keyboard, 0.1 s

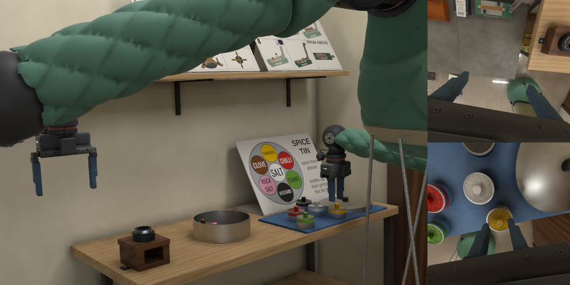R 409 393 1700, 0 100 0, 78 0 63, 34. L -341 211 1114, 0 100 0, 86 0 52, 110. Base. Camera 1295, 0 11 99, 100 4 0

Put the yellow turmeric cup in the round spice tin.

R> d1 f5
